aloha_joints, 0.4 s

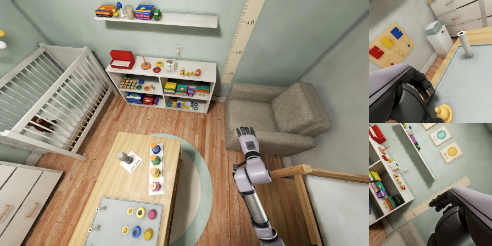R joints -25 12 128 -25 -43 16, 408 -369 1163, 42 -38 -82, 89 2 45, 96, tips 15 -12 123, 26 105 124, 5 106 125, -16 106 122, -40 102 103. L joints -53 13 85 -18 -61 152, -105 457 847, 0 0 -100, 65 -76 0, 45, tips 15 -17 124, 23 -76 125, 5 -77 125, -11 -40 66, -27 -38 60. Torso joints 784. Base. Camera 224 -12 1800, 48 -9 -87, -19 -98 0
[-0.932, 0.229, 1.479, -0.308, -1.064, 2.659, 0.46, 0.015, -0.017, 0.124, 0.023, -0.076, 0.125, 0.005, -0.077, 0.125, -0.011, -0.040, 0.066, -0.027, -0.038, 0.060, -0.436, 0.207, 2.234, -0.440, -0.756, 0.288, 1.00, 0.015, -0.012, 0.123, 0.026, 0.105, 0.124, 0.005, 0.106, 0.125, -0.016, 0.106, 0.122, -0.040, 0.102, 0.103, 0.784, 0.000, 0.000, 0.000]

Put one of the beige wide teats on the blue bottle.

[-0.851, 0.203, 1.327, -0.343, -0.991, 2.672, 0.36, 0.015, -0.022, 0.124, 0.023, -0.071, 0.125, 0.005, -0.072, 0.125, -0.011, -0.040, 0.067, -0.027, -0.038, 0.059, -0.436, 0.206, 2.234, -0.440, -0.756, 0.286, 1.00, 0.015, -0.012, 0.123, 0.026, 0.105, 0.124, 0.005, 0.106, 0.125, -0.016, 0.106, 0.122, -0.040, 0.102, 0.103, 0.784, 0.000, 0.000, 0.000]
